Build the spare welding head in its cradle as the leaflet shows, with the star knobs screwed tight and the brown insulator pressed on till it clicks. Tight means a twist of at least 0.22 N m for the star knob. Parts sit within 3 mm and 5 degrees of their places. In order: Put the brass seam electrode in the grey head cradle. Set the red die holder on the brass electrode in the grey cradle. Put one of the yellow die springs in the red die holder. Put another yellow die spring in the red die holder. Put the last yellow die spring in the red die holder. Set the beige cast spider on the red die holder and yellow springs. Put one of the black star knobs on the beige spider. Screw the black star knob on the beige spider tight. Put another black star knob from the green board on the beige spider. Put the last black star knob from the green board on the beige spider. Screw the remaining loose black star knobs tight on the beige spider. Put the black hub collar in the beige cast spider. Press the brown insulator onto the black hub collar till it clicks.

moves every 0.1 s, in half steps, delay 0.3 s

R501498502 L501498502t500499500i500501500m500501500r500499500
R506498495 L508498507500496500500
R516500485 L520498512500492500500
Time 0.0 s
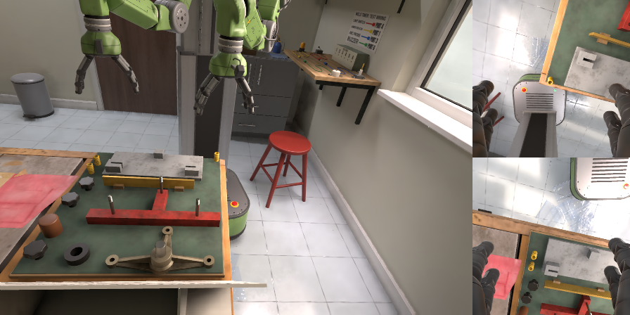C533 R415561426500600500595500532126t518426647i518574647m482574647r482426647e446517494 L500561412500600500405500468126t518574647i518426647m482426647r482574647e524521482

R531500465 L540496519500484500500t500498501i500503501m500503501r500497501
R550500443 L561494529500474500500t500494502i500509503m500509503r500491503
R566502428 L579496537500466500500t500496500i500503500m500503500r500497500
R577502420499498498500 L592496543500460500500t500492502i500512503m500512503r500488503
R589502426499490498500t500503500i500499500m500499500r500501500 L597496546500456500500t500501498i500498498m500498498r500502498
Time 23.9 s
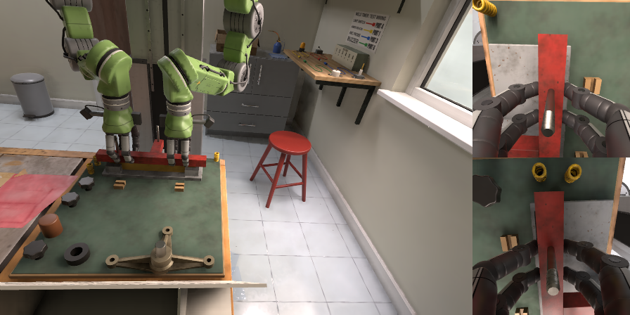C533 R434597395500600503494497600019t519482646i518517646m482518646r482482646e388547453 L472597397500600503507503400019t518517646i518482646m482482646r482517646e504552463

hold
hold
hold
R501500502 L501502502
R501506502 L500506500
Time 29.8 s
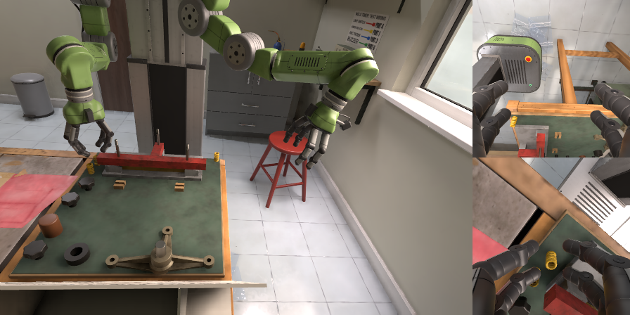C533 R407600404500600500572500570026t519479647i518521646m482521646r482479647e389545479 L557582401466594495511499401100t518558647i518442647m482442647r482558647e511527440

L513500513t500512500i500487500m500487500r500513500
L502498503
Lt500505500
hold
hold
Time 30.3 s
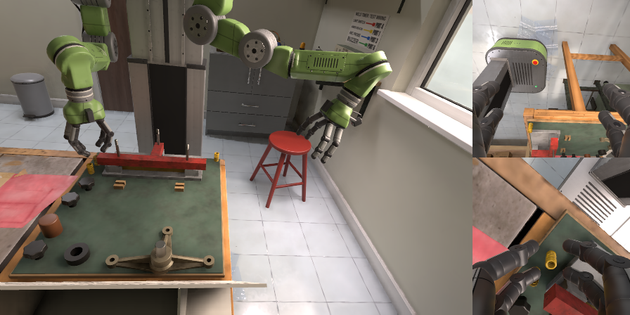C533 R407600404500600500572501570026t519479647i518521646m482521646r482479647e389545479 L569583412462592495511499401123t518569647i518430647m482430647r482570647e520525440

hold
hold
L499500498
hold
hold
hold
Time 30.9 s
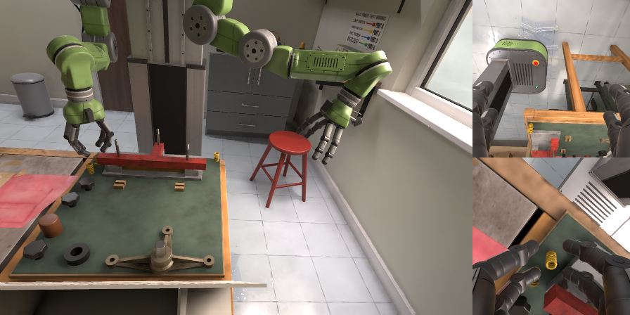C533 R407600404500600500572501570026t519479647i518521646m482521646r482479647e389545478 L569583412463593496511500401126t518574647i518426647m482426647r482574647e519525440

R498504501
R498510501
R497518500
R497524500
R498524501
R500518500
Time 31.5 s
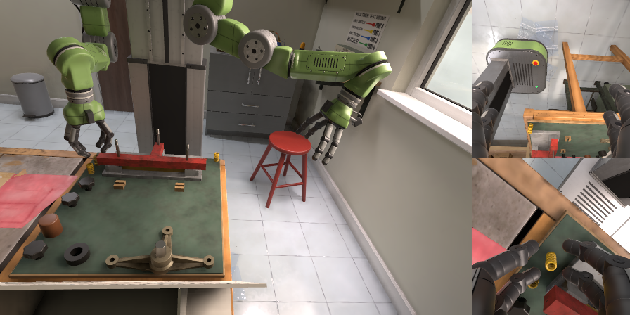C533 R407601404500600500572500570026t519479647i518521646m482521646r482479647e389545479 L569583412463593496511500401126t518574647i518426647m482426647r482574647e520525440

hold
hold
hold
Rt500505500i500496500m500496500r500505500
R497500500m500491500
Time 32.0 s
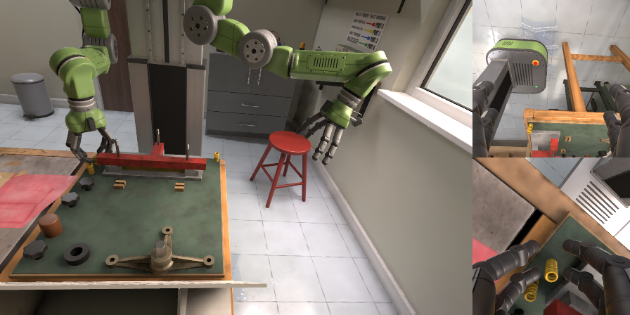C533 R406606404500600500572500570026t519479647i518521646m482521646r482479647e389546479 L569583412463593496511500401126t518574647i518426647m482426647r482574647e520525440

Rt500505500i500496500m500496500r500505500
Rt500505500i500496500m500496500r500505500
Ri500496500m500497500r500505500
Rt500501500i500499500m500499500r500502500
Rt500503498i500495498m500494498r500506497
Rt500504498i500493497m500492497r500508496
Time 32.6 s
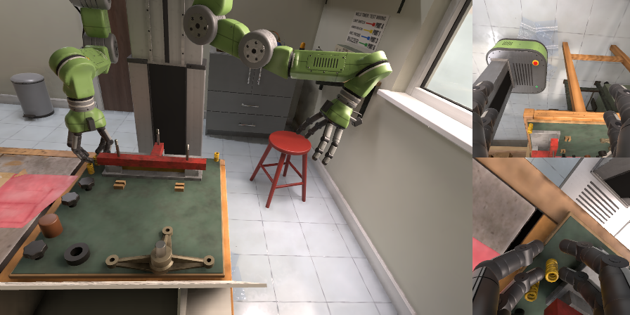C533 R406606404500600500572500570015t519485647i518517646m482516646r482484647e389546479 L569583412463593496511500401126t518574647i518426647m482426647r482574647e520525440

Rt500505498i500493498m500491497r500509497
hold
hold
Rr500508497
hold
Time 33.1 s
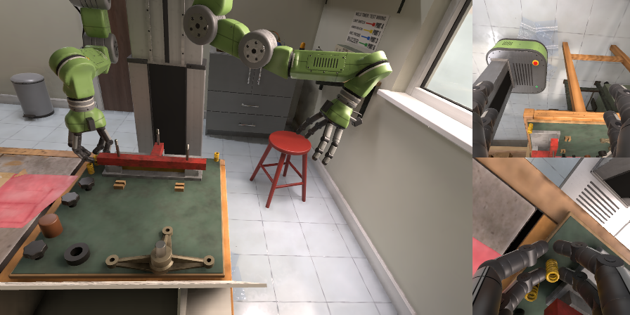C533 R406606404500600500572500570002t519491645i518509644m482514646r482487646e389546479 L569583412463593496511500401126t518574647i518426647m482426647r482574647e520525440

R498492501
R500478500
R511458504502504499500
R526440510502512499500
R549434517500522500500
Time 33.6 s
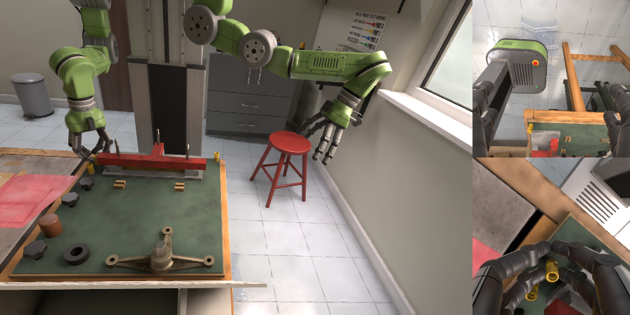C533 R406605404500600500572501570000t519492644i518507644m482514646r482487646e389546479 L569583412463593496511500401126t518574647i518426647m482426647r482574647e520525440

R574438526500534500500
R590446531503540500500
R595450530502542499500
R596450532502542499500
R597448533503544498500
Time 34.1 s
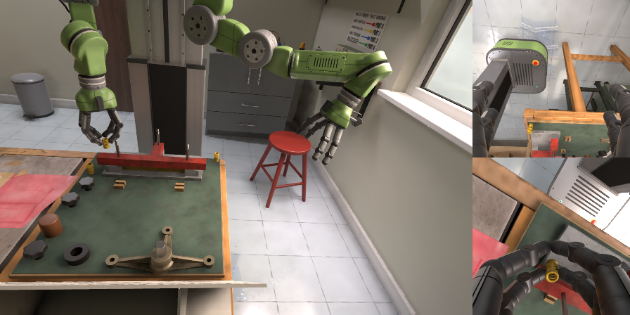C533 R417590408500600499582501557000t519492644i518507644m482514646r482487646e379545472 L569583412463593496511500401126t518574647i518426647m482426647r482574647e520525440

R593452531503542498500
R585460530502538499500
R561480523500528497500
R530508512500514497500e514500489
R508520504e500506500
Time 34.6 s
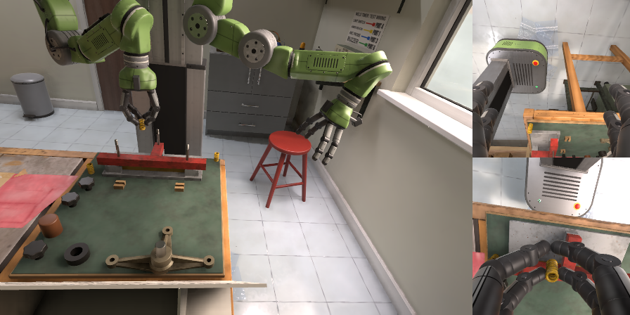C533 R443576416499600500598501520000t519492644i518507644m482514646r482487646e380541450 L569583412463593496511500401126t518574647i518426647m482426647r482574647e520525440

hold
hold
hold
hold
R497502500
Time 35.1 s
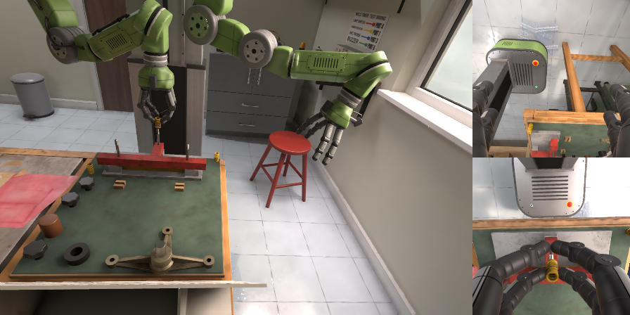C533 R452577419499600500600501507000t519492644i518507644m482514646r482487646e385539446 L569583412463593496511500401126t518574647i518426647m482426647r482574647e520525440

R496506498
R496508498
R497508500
R498508501
R497508502
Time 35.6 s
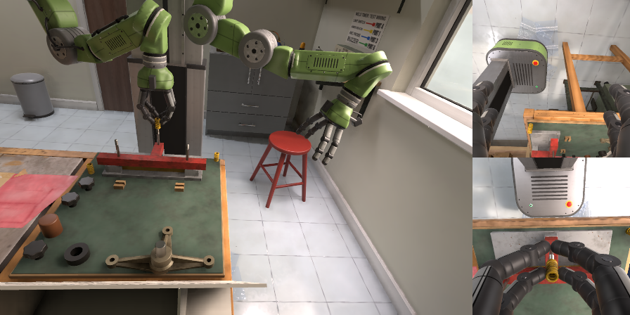C533 R451577419500600500600500507000t519492644i518507644m482514646r482487646e384540446 L569583412463593496511500401126t518574647i518426647m482426647r482574647e520525440

R498504501
hold
hold
R498512501
R498526501
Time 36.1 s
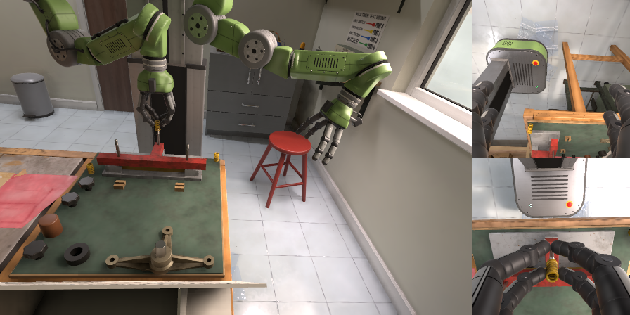C533 R451579419500600500600500508000t519492644i518507644m482514646r482487646e384541446 L569583412463593496511500401126t518574647i518426647m482426647r482574647e520525440

R498540501
R498548501
R498542501
R497530500
R497516500
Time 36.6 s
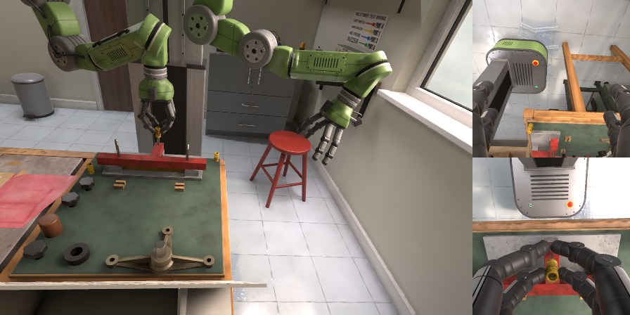C533 R451586419499600500600501507000t519492644i518507644m482514646r482487646e383545446 L569583412463593496511500401126t518574647i518426647m482426647r482574647e520525440

hold
Rt500497501i500503500m500496498r500504498
Rt500491502i500509502m500502500r500497500
R498498501t500488502i500513502m500507500r500493500
Rt500490501i500511502m500507500r500492500
R498500501
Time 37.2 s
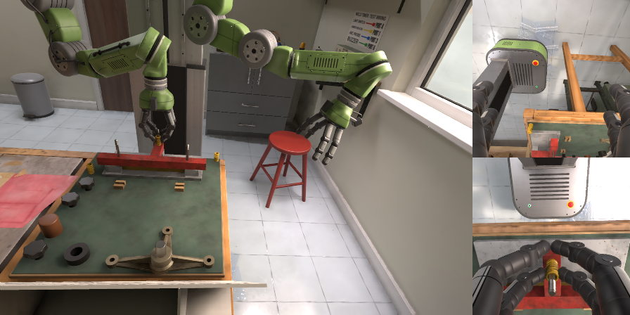C533 R451592419500600500600500508000t519492644i518508644m482514646r482487646e382549447 L569583412463593496511500401126t518574647i518426647m482426647r482574647e520525440

Rr500497500
hold
hold
hold
R498484501
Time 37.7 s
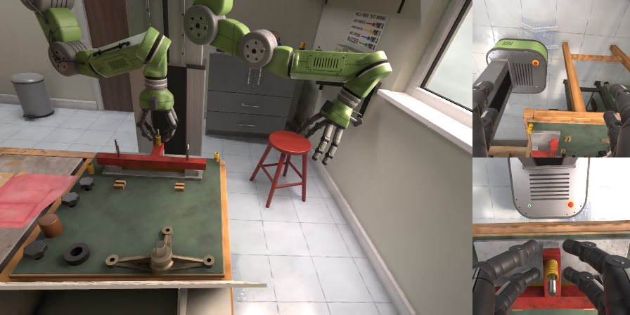C533 R451592419500600500600500508026t519479646i518521646m482522646r482478646e382549447 L569583412463593496511500401126t518574647i518426647m482426647r482574647e520525440

R497464500
R489440496500494500500
R476424488500480500500
R445444469500454500500
R416476451500428500500
R400500443500416500500
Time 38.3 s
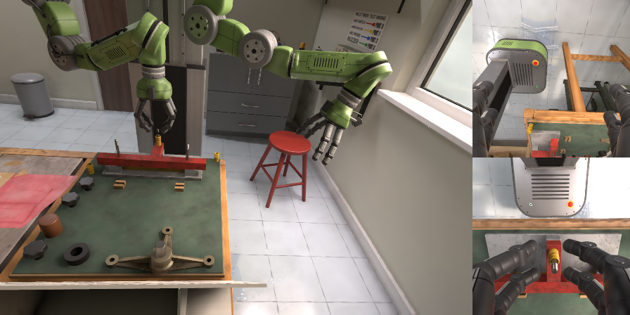C533 R450582418500600500599500511026t519479646i518521646m482522646r482478646e383545447 L569583412462593496511500401126t518574647i518426647m482426647r482574647e520525440

R398514440498414501500
R398518440498414501500
R399520442498414501500e554510539
R402530442497416502500
R411544448497422502500
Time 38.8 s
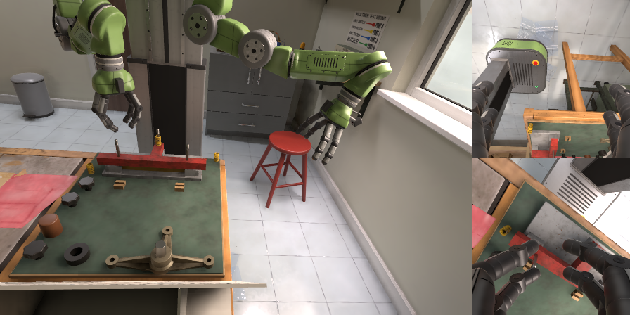C533 R426578404501600501569498573026t519479646i518521646m482522646r482478646e380535461 L569583412463593495511500401126t518574647i518426647m482426647r482574647e520525440

R440566465497448502500
R469582483497476502500
R486570495
R496546501
R498522501
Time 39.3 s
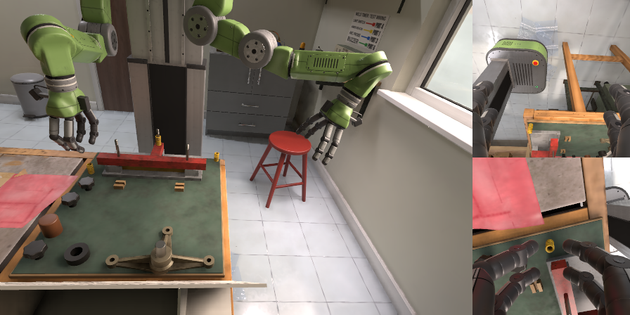C533 R406591391501600501512499599026t519479646i518521646m482522646r482478646e394537466 L569583412463593496511500401126t518574647i518426647m482426647r482574647e520525440

L498500501
hold
hold
R500506500500498500500
R501512502
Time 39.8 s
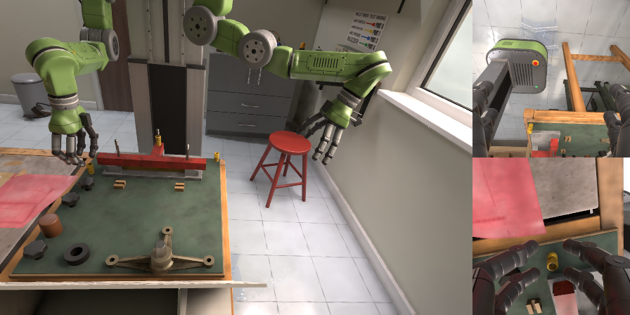C533 R405599391500600500511500599026t519479646i518521646m482522646r482478646e395541467 L569583412463593496511500401126t518574647i518426647m482426647r482574647e519525440

R501520502
R503526500
R501522502
R500516503
R498508501
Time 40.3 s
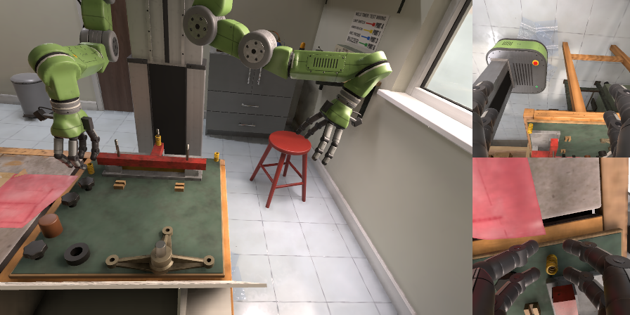C533 R405603391500600500510500600026t519479646i518521646m482522646r482478646e394542467 L569583412463593496511500401126t518574647i518426647m482426647r482574647e519525440

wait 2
Rt500502500i500498500m500499500r500502500
Rt500504500i500496500m500493500r500508500
Ri500496500m500491500r500504500
Rt500504500i500496500m500496500r500504500e500526503
Rt500504500i500496500m500496500r500504500e500526503
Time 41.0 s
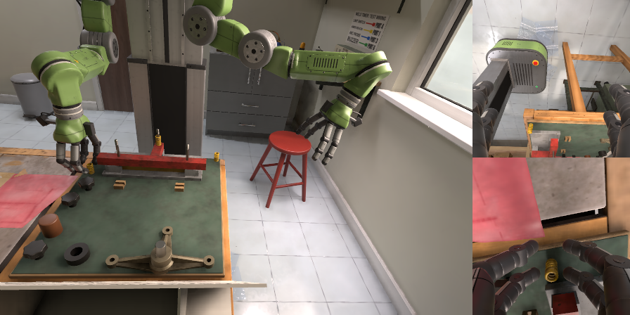C533 R405606391500600500510500600026t519479646i518521646m482522646r482479646e394543467 L569583412463593496511500401126t518574647i518426647m482426647r482574647e519525440

R500500500t500504500i500496500e500516500 Le500498500
Rt499500500i500498500m500498500r500502500
Rt500502499i500495498m500493498r500506498
Rt500503498i500494497m500492497r500507497
Rt500505499i500493498m500491497r500509497
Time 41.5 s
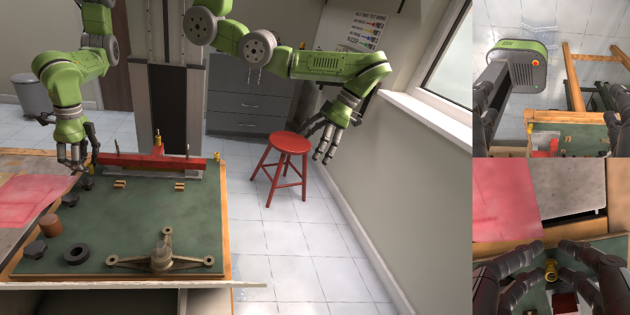C533 R405606391500600500510500600013t519486646i518515646m482515647r482485647e394546467 L569583412463593496511500401126t518574647i518426647m482426647r482574647e519525440

Rt500503499
hold
hold
Rr500508497
hold
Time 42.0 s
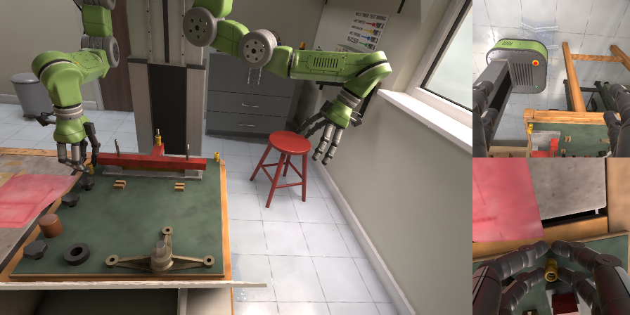C533 R405606391500600500510500600001t518490645i518507644m482514646r482486646e394546467 L569583412463593496511500401126t518574647i518426647m482426647r482574647e519525440

hold
R498486501
R498468501
R498442501
R500418500
R505402504500510500500e497480487
R515400506500526500500
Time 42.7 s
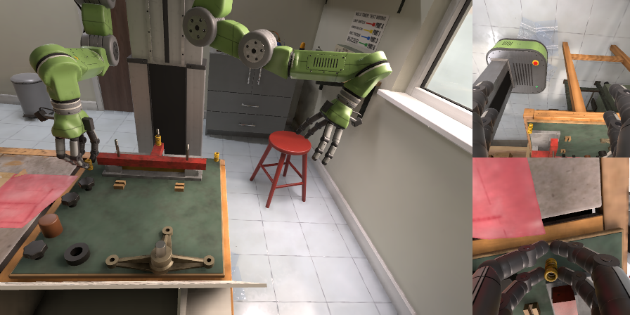C533 R405601391500600500510500600000t518490644i518506644m482514646r482486646e394545467 L569583412463593496511500401126t518574647i518426647m482426647r482574647e519525440

R529428511500552500500
R544460514502574499500
R549482517502584499500
R548490516502584499500
R549492515500584497500
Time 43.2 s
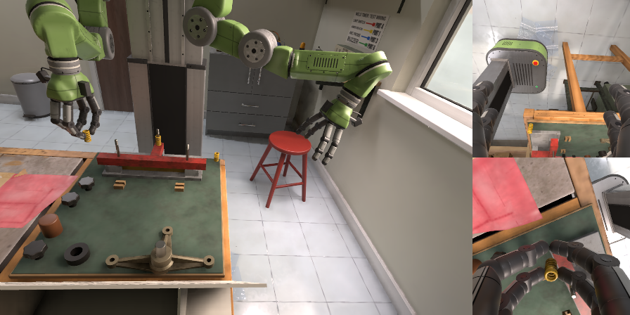C533 R410578393500600499538501592000t518490644i518506644m482513646r482486646e393540465 L569583412463593496511500401126t518574647i518426647m482426647r482574647e519525440

R549494517500584497500
R545494516500578497500
R539494515500568497500
R526502510502546499500
R512510506502524499500
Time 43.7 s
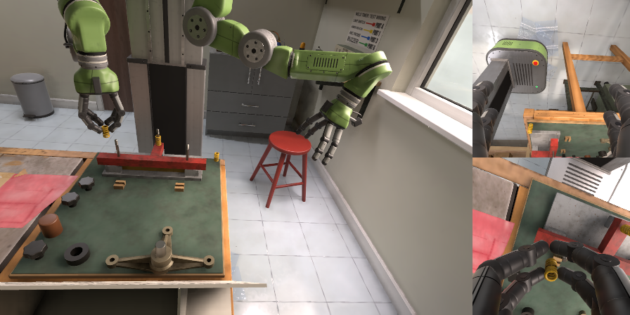C533 R424575397499600499593501537000t518490644i518506644m482513646r482486646e387542459 L569583412463593496511500401126t518574647i518426647m482426647r482574647e519525440

R504508502500510497500
hold
R498500501
R498500501500500500500
hold
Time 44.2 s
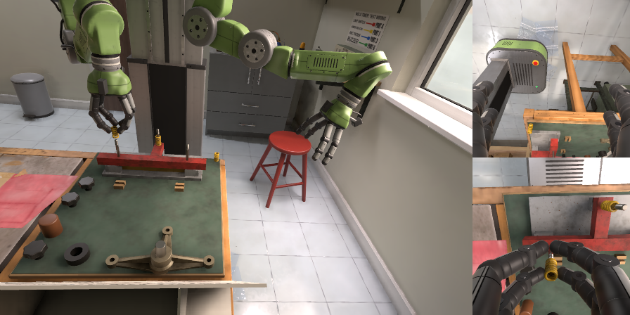C533 R429576399500600499600500507000t518490644i518506644m482513646r482486646e386542456 L569583412463593496511500401126t518574647i518426647m482426647r482574647e519525440

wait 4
R497500502
hold
hold
hold
R499504498
R499508498
R499510498e500498503
R499510498
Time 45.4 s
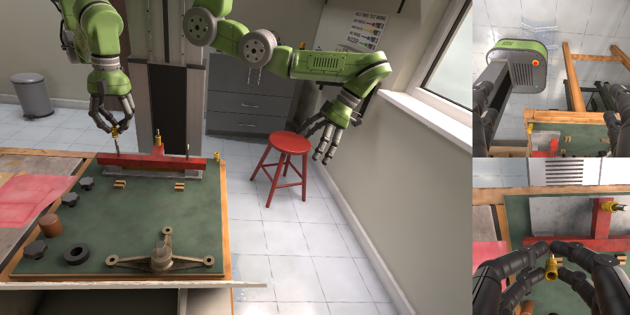C533 R429577399500600499600500507000t518490644i518506644m482513646r482486646e386543457 L569583412463593496511500401126t518574647i518426647m482426647r482574647e519525440

R498508501
R498502501
hold
hold
R498512501
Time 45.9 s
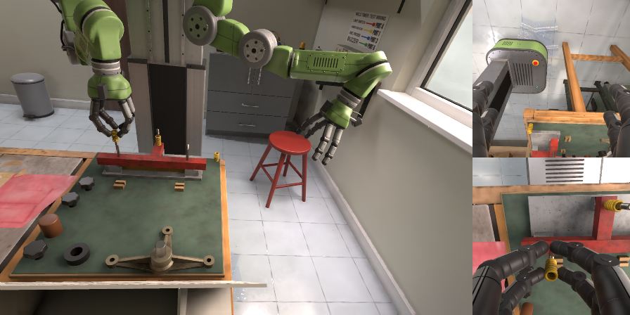C533 R429579398500600499600500507000t518490644i518506644m482513646r482486646e386543457 L569583412463593496511500401126t518574647i518426647m482426647r482574647e519525440

R500526500
R500538500
R498546501
R498542501
R500530500
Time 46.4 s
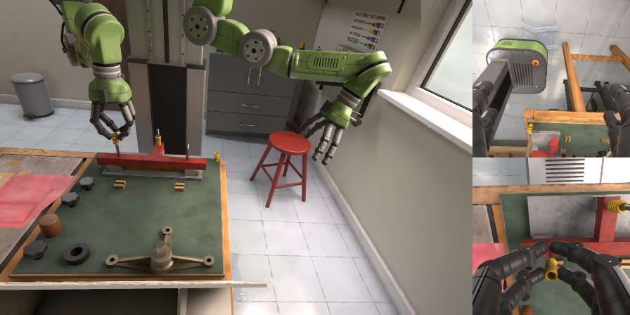C533 R429582398500600499600500507000t518490644i518506644m482513646r482486646e386545457 L569583412463593496511500401126t518574647i518426647m482426647r482574647e519525440

R498516501
R498504501
Rt500497501i500504501m500496498r500504498
R498498501t500492502i500510502m500503500r500498500
Rt500489502i500514502m500507500r500494500
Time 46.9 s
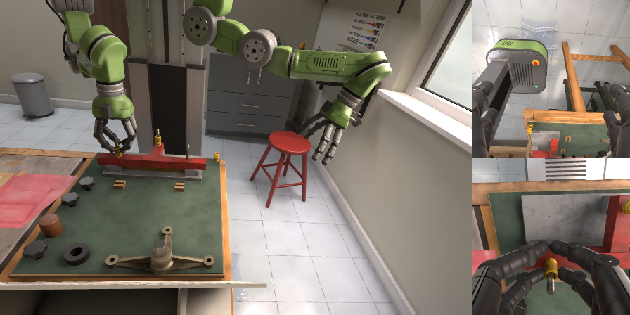C533 R429592398500600499600500507000t518490644i518506644m482513646r482486646e385551458 L569583412463593496511500401126t518574647i518426647m482426647r482574647e519525440

Rm500508500r500493500
Ri500507501
Rm500503500
Rr500499500
hold
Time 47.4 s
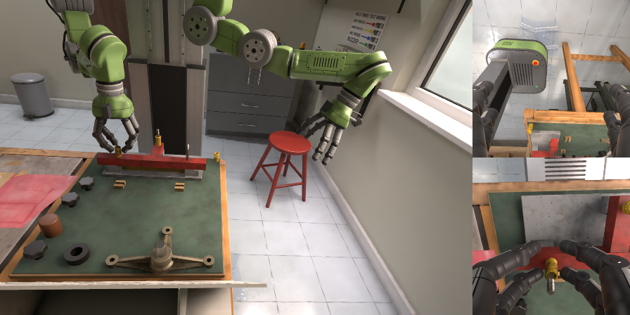C533 R429591399500600499600500507022t518480646i518518646m482519646r482481646e385551458 L569583412463593496511500401126t518574647i518426647m482426647r482574647e519525440

hold
R498486501
R498468501
R498444501
R504430502
R536442510
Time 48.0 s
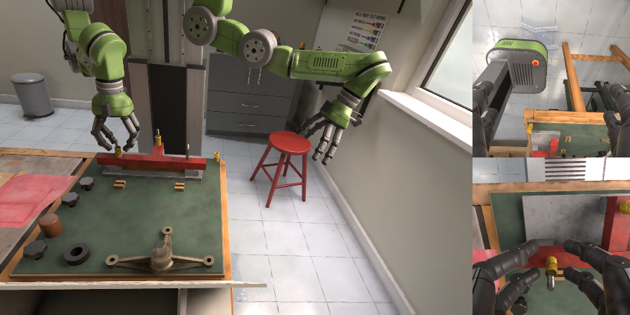C533 R429589399500600499600500507026t518479646i518521647m482522646r482478646e385550458 L569583412463593496511500401126t518574647i518426647m482426647r482574647e519525440

R570468519
R590494524e516480452 Le500502500
R599510527502500499500
R603518529
R603520529
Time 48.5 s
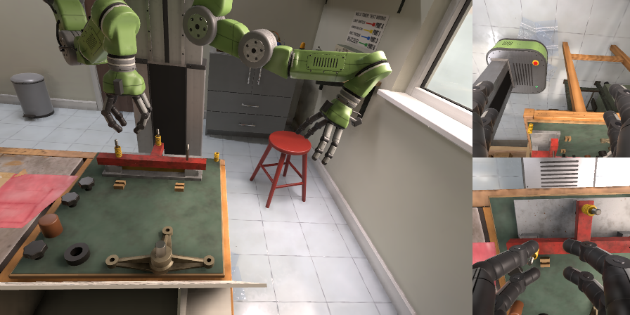C533 R440576401499600499600501507027t518479646i518521647m482522646r482478646e387542452 L569583412463593496511500401126t518574647i518426647m482426647r482574647e519525440

R603518529
R603518529
R603520529
R603520529502500496500
R602520527
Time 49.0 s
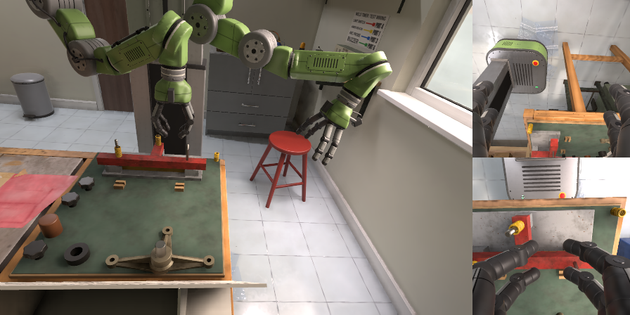C533 R468581409499600499600501507027t518479646i518521647m482522646r482478646e400545439 L569583412463593496511500401126t518574647i518426647m482426647r482574647e519525440

R595526525
R565546518
R533564510
R511556504
R500538500
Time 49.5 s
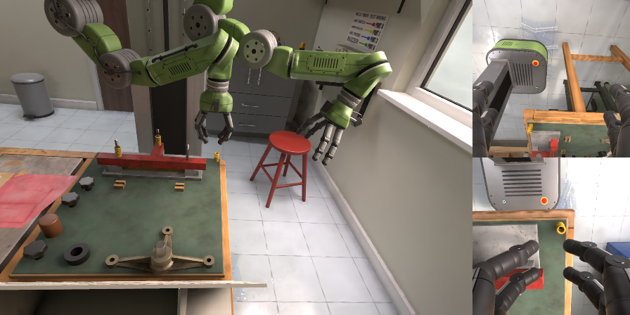C533 R495588416499600500600501507027t518479646i518521647m482522646r482478646e423549434 L569583412463593496511500401126t518574647i518426647m482426647r482574647e519525440

R497518500500500497500
hold
R498500501
hold
R498500501
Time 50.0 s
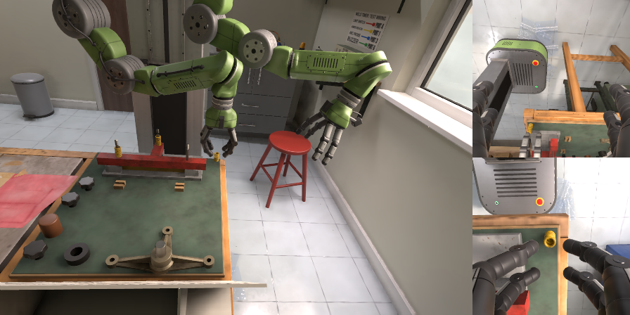C533 R498599417500600500600500508027t518479646i518521647m482522646r482478646e425553434 L569583412463593496511500401126t518574647i518426647m482426647r482574647e519525440

R497504500
R497510500
R497518500
R496526498
R497524500
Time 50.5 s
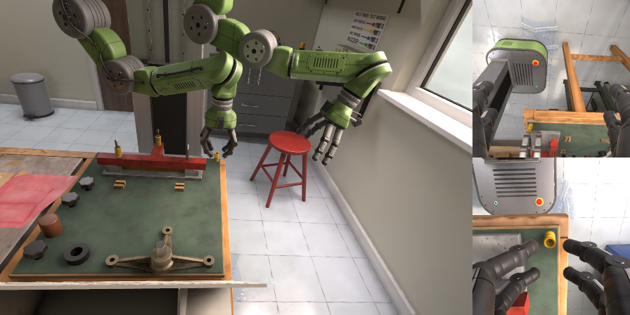C533 R498600417500600500600500508027t518479646i518521647m482522646r482478646e424553434 L569583412463593496511500401126t518574647i518426647m482426647r482574647e519525440

R498516501
hold
R498500501
hold
Rt500505500i500495500m500495500r500505500
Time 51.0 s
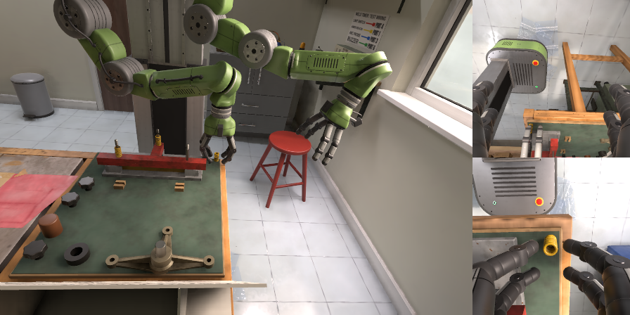C533 R497606416500600500600500508027t518479646i518521647m482522646r482478646e423554434 L569583412463593496511500401126t518574647i518426647m482426647r482574647e519525440

Rm500491500
Rt500505500i500495500m500496500
Rt500505500i500495500m500495500r500505500
Ri500496500m500497500r500505500
Rt500501499i500498499m500498499r500501499
Rt500504498i500493497m500495498r500505498
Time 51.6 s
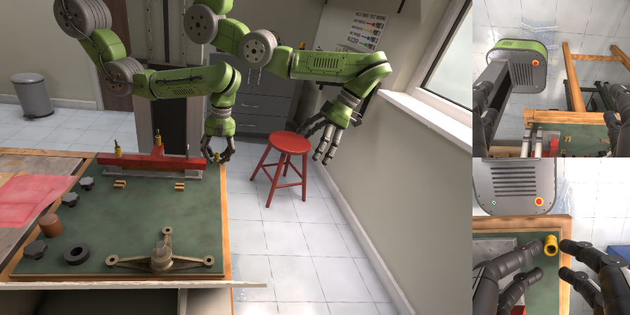C533 R498606417500600500600500508016t518484646i518516647m482516646r482483646e423554434 L569583412463593496511500401126t518574647i518426647m482426647r482574647e519525440

Rt500505497i500492496m500494497r500505497
Rt500506498i500492497m500494498r500506498
hold
hold
hold
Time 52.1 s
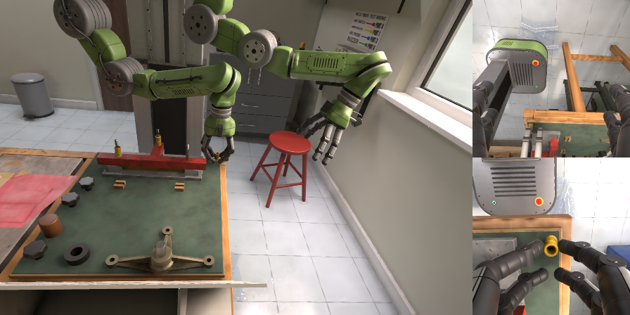C533 R498606417500600500600500508013t518486646i518514646m482509644r482490644e423554434 L569583412463593496511500401126t518574647i518426647m482426647r482574647e519525440

R498486501
R497468500
R491442492
R481424482
R466418466
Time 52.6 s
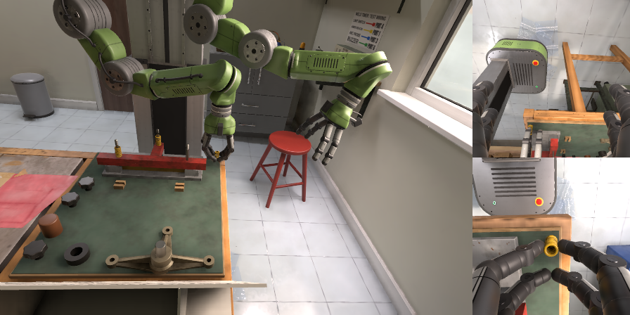C533 R498604416500600500600500508012t518486646i518514646m482507644r482492644e423554434 L569583412463593496511500401126t518574647i518426647m482426647r482574647e519525440

R449422448
R440430435
R436438431500502503500
R440448435
R449460444
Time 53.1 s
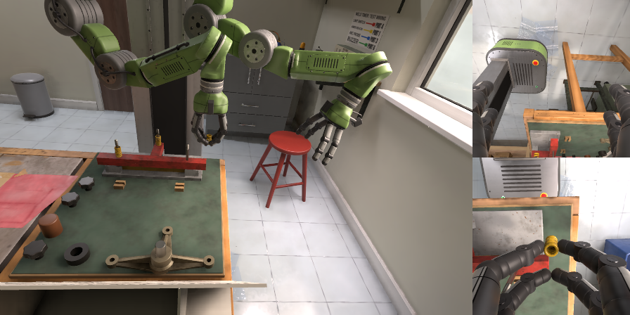C533 R489584407501600500600499508012t518486646i518514646m482507644r482492644e421549432 L569583412462593496511500401126t518574647i518426647m482426647r482574647e519525440

R467490465
R486516488
R496516498
hold
hold
